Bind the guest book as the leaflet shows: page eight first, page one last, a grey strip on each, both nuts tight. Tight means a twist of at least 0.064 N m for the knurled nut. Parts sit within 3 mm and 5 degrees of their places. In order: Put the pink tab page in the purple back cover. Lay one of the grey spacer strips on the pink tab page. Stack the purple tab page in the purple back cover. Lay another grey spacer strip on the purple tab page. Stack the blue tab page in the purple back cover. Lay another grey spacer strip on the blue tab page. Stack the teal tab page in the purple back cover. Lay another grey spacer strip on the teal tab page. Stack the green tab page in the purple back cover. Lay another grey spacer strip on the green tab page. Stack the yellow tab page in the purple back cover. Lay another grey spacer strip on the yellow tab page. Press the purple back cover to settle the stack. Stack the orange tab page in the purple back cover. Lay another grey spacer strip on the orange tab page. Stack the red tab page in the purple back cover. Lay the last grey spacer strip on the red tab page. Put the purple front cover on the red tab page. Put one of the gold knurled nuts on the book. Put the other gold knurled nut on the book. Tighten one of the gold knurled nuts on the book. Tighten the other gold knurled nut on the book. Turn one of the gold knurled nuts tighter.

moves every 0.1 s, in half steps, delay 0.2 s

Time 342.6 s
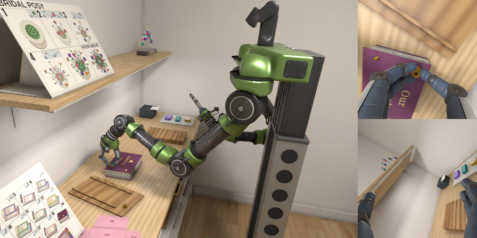C521 R531616615459484590543583535126t500417641i512582642m488582642e647630569 L424671533500600500400500501004t500512645i512490645m488490645e513639490

L501502498
L504502497
L503502499
L503502499
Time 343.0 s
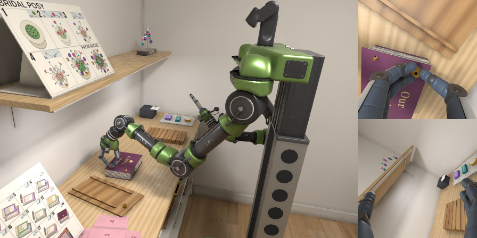C521 R531616615459484590543583535126t500417641i512582642m488582642e647630569 L424671533500600500400500501004t500512644i512490645m488490645e513639490

hold
L501502498
hold
L502502496
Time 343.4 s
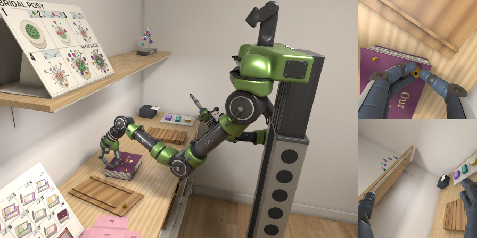C521 R531616615459484590543583535126t500417641i512582642m488582642e647630569 L424672533500600500400500501004t500512644i512490645m488490645e513639490

hold
L503502499
L503502499
hold
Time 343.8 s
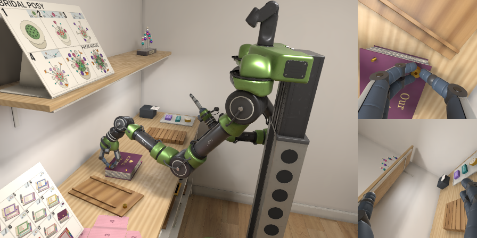C521 R531616615459484590543583535126t500417641i512582642m488582642e647630569 L424672532500600500400500501004t500512644i512490645m488490645e513639490

L503502499
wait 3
L501500498500484500500
L501500498500470500500
L501500498500458500500
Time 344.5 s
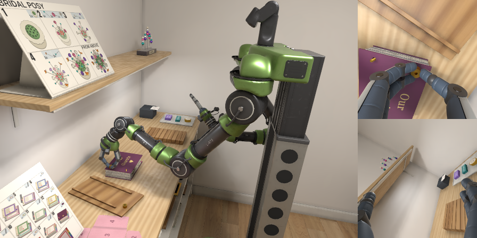C521 R531616615459484590543583535126t500417641i512582642m488582642e647630569 L424673532500600500400500501004t500512644i512490645m488490645e513639490

L501500498500454500500
L501500498500452500500
L501500498500456500500
L501500498500482500500
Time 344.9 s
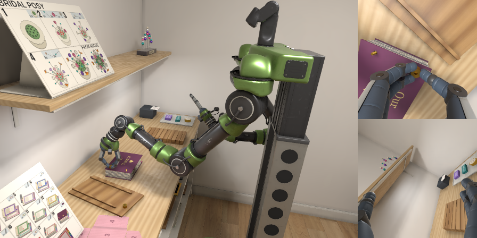C521 R531616615459484590543583535126t500417641i512582642m488582642e647630569 L424673532500600500402500481004t500512644i512491645m488489645e512638492

L502500501500512500500
L502500501500534500500i500515493m500520490
L502500501502544501500
L502500501502546501500
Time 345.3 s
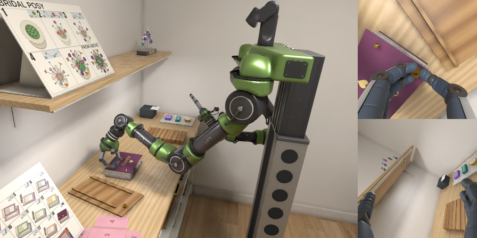C521 R531616615459484590543583535126t500417641i512582642m488582642e647630569 L424673532500600500405500468005t500512645i512492645m488488646e511637493

L500500500501548503500
L500500500499548502500
L500500500500548500500
L502500501500548500500
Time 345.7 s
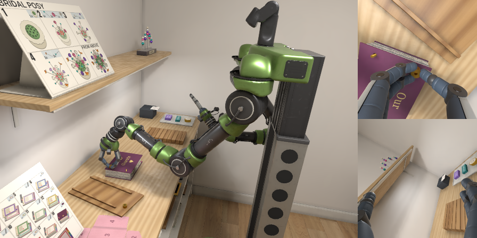C521 R531616615459484590543583535126t500417641i512582642m488582642e647630569 L424673532500600500400500493004t500512644i512491645m488489645e513639491

L502500501502546501500
L502500501502532501500
L500500500502518501500
hold
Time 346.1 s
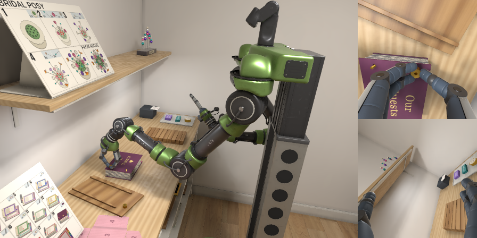C521 R531616615459484590543583535126t500417641i512582642m488582642e647630569 L424673533500600499402500521004t500512644i512491645m488489645e513640488

hold
hold
Lt500483492i500512494m500514494
Lt500494497i500504498m500505498
Lt500501500i500499500m500499500
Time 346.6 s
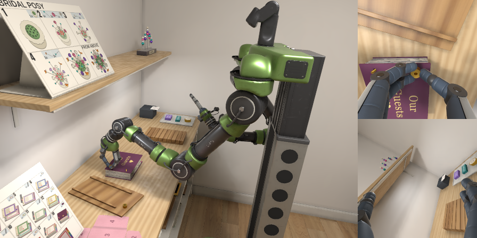C521 R531616615459484590543583535126t500417641i512582642m488582642e647630569 L424673533500600500404500529006t500512644i512490645m488488645e513640488

Lt500502500i500498500m500498500
Lt500503500i500498500m500497500
L503500499t500504500i500497500m500497500
Lt500509501i500490501m500490501
Li500488501m500490501
Li500491501m500494501
L501498498t500503500i500497500
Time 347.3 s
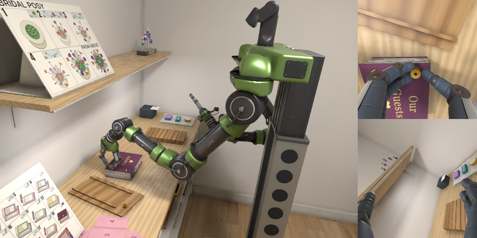C521 R531616615459484590543583535126t500417641i512582642m488582642e647630569 L424673533500600500404500529016t500518645i512485646m488483646e514640488

L501496498
L501478498
L503458495500498500500
L511454483500488500500
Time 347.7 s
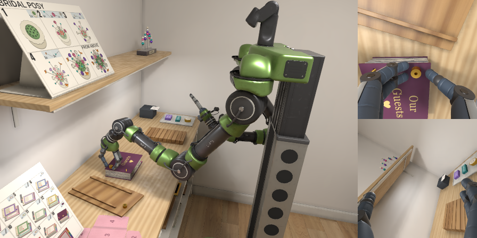C521 R531616615459484590543583535126t500417641i512582642m488582642e647630569 L424673533500600500404500529029t500523645i512477646m488477647e514640488

L521466466500476500500
L533486443501464498500
L541498422501458498500
L544506406501454498500
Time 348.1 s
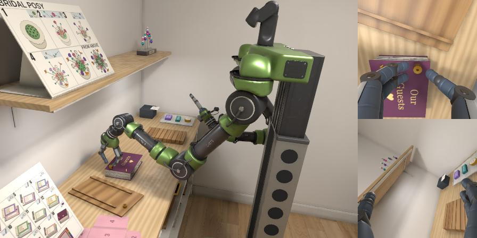C521 R531616615459484590543583535126t500417641i512582642m488582642e647630569 L425667531500600500403500523029t500524645i512477646m488477647e513640487

L546510398500454500500
L547514396500454500500
L547516396498454499500
L547516396498454499500
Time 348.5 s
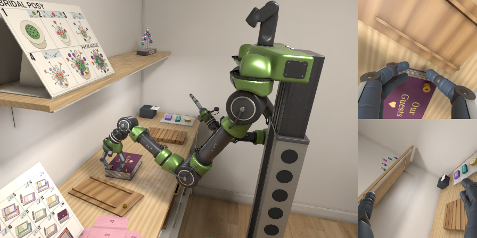C521 R531616615459484590543583535126t500417641i512582642m488582642e647630569 L432667516500600501400500498029t500524645i512477646m488477647e520646481

L547516396498454499500
L547518396498454499500
L547518396498454499500
L548518399498454499500
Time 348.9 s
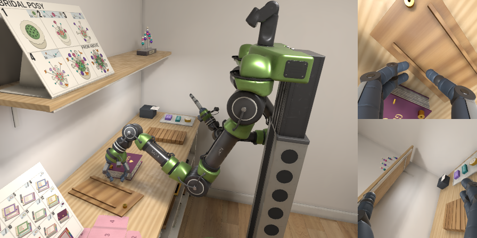C521 R531616615459484590543583535126t500417641i512582642m488582642e647630569 L439670499500600501404500471029t500524645i512477646m488477647e529650474

L546516402498456499500
L541514418498462499500
L531510433498470499500
L520506459498482499500
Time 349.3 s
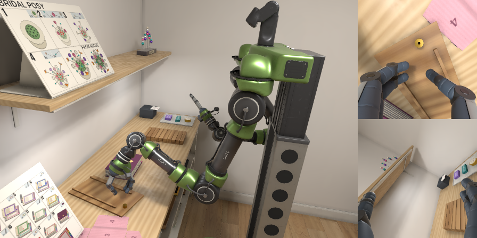C521 R531616615459484590543583535126t500417641i512582642m488582642e647630569 L447673482500600501416500446029t500524645i512477646m488477647e537653469

hold
hold
hold
hold
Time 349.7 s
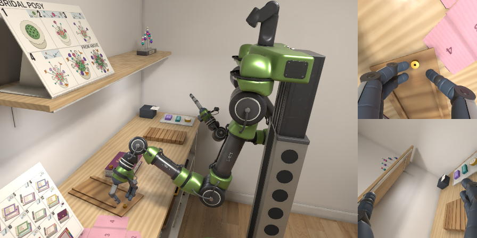C521 R531616615459484590543583535126t500417641i512582642m488582642e647630569 L451675473500600500424500435029t500524645i512477646m488477647e541654466

hold
L500500500
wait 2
L499514502499498502500
L501526503
L502534501
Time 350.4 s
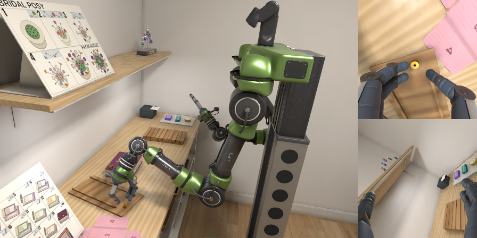C521 R531616615459484590543583535126t500417641i512582642m488582642e647630569 L451675473500600500424500436029t500524645i512477646m488477647e541654467

L504532500
L503528499
L503522499
L500514500
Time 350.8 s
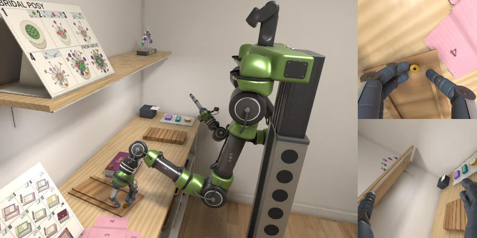C521 R531616615459484590543583535126t500417641i512582642m488582642e647630569 L451680473500600499424499435029t500524645i512477646m488477647e543655466

hold
hold
hold
Lt500497500i500504500m500504500
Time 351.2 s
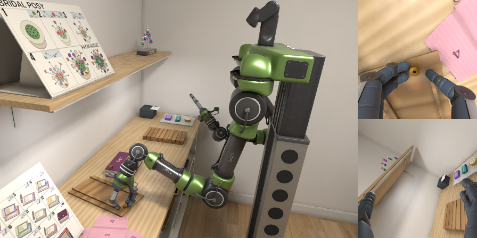C521 R531616615459484590543583535126t500417641i512582642m488582642e647630569 L451682473499600499424499435029t500523645i512477646m488477647e544655466

Lt500496500m500505500
Li500504500
Lt500496500i500504500m500505500
Lt500496500i500504500m500505500
Lt500496500i500504500m500505500
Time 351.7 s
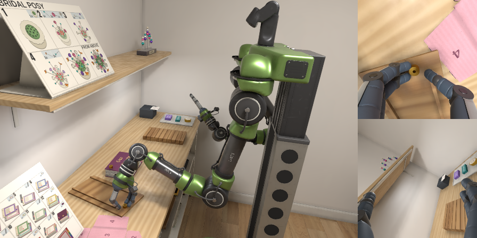C521 R531616615459484590543583535126t500417641i512582642m488582642e647630569 L451682473499600499424499435022t500521645i512481646m488481647e544655466

Lt500496500i500504500m500505500
Lt500496500i500504500m500505500
Lt500496500i500504500m500505500
Lt500496500i500505500m500505500
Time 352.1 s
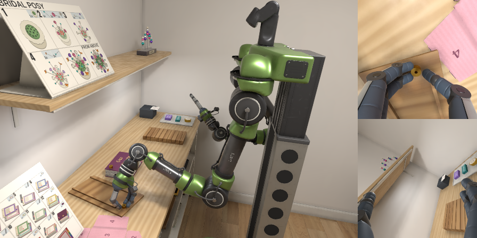C521 R531616615459484590543583535126t500417641i512582642m488582642e647630569 L451682473499600499424499435014t500517645i512485646m488487647e544655466

Lt500498500i500505500m500505500
Lt500499500i500501500m500501500
Lt500490496i500507497m500507497
Lt500480490i500513493m500514493
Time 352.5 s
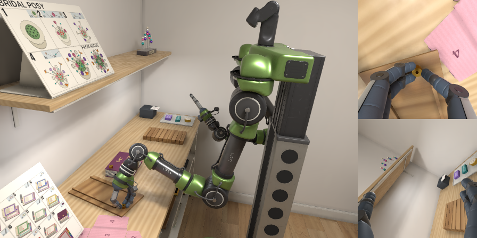C521 R531616615459484590543583535126t500417641i512582642m488582642e647630569 L451682473499600499424499435009t500516646i512489647m488490647e544655466

L503500499t500474486i500519491m500519490
L503480499t500477487i500518491
L500458504t500478488i500519491m500519490
L494448530t500479489
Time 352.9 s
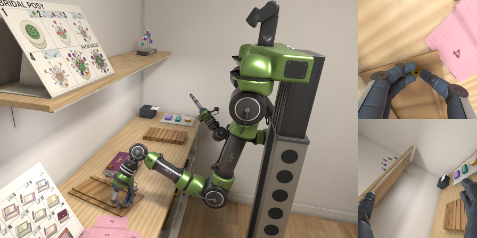C521 R531616615459484590543583535126t500417641i512582642m488582642e647630569 L451682473500600499424499435004t500512644i512490646m488492646e544655466

L489454564
L483464597
L479468619501502498500
L477468632
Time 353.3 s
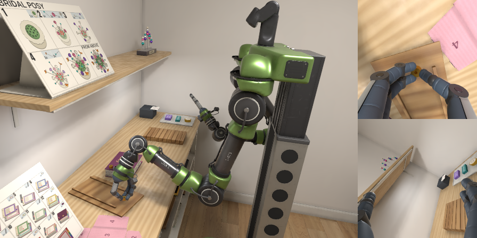C521 R531616614459484590543583535126t500417641i512582642m488582642e647630569 L450675479500600499424499435004t500512643i512489646m488492646e540654468

L476468633
L477470636
L478472634502502501500
L480476635
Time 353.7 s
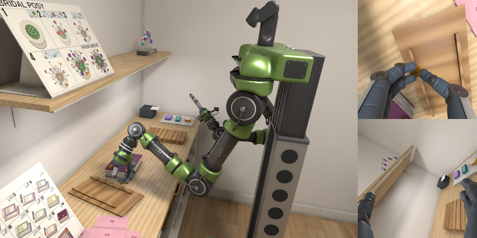C521 R531616615459484590543583535126t500417641i512582642m488582642e647630569 L446670501500600499424500436004t500512643i512489646m488492646e530651476

L480484631
L482496612
L488506588
L492506552
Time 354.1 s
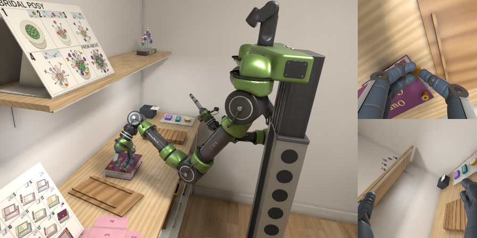C521 R531616615459484590543583535126t500417641i512582642m488582642e647630569 L442666524500600500423500436004t500512643i512489646m488492646e522644488

L497502523
L500500504
Lt500480490i500520490
hold
